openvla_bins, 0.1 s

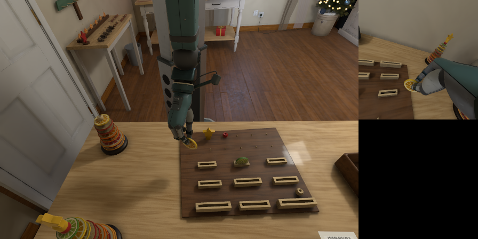R 26 58 544, 28 77 57, -56 61 -56, 0, tips 15 41 124, 16 56 125, 6 44 66. Base. Camera 564, -7 -70 -71

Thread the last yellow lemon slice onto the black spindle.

117 122 128 123 156 136 0 128 128 128 128 128 128 128 128 128 128 128 128
